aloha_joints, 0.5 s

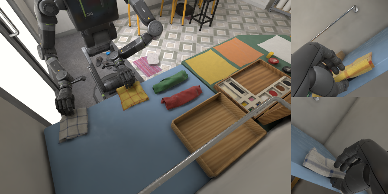R joints -13 27 -1 110 -54 -24 80, 478 -363 20, 74 -18 -64, 62 -16 77, 18, tips 15 31 124, 21 63 125, 4 64 125, -12 61 122, -28 63 110. L joints 60 13 -111 99 -36 -92 109, 479 -38 22, 76 -8 -64, -64 6 -77, 19, tips 15 -30 124, 21 -64 125, 4 -63 125, -13 -63 121, -28 -64 109. Torso joints 266. Base. Camera 992 -210 663, -50 29 -82, 52 85 -2
[1.041, 0.234, -1.933, 1.723, -0.626, -1.598, 1.910, 0.20, 0.015, -0.030, 0.124, 0.021, -0.064, 0.125, 0.004, -0.063, 0.125, -0.013, -0.063, 0.121, -0.028, -0.064, 0.109, -0.223, 0.473, -0.026, 1.925, -0.948, -0.427, 1.401, 0.18, 0.015, 0.031, 0.124, 0.021, 0.063, 0.125, 0.004, 0.064, 0.125, -0.012, 0.061, 0.122, -0.028, 0.063, 0.110, 0.266, 0.000, 0.000, 0.000]

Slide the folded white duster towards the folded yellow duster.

[1.041, 0.234, -1.933, 1.723, -0.626, -1.597, 1.910, 0.16, 0.015, -0.033, 0.124, 0.021, -0.063, 0.125, 0.004, -0.062, 0.125, -0.013, -0.058, 0.121, -0.028, -0.060, 0.109, -0.223, 0.472, -0.025, 1.925, -0.949, -0.427, 1.401, 0.15, 0.015, 0.032, 0.124, 0.021, 0.062, 0.125, 0.004, 0.061, 0.125, -0.013, 0.062, 0.122, -0.028, 0.064, 0.110, 0.266, 0.000, 0.000, 0.000]
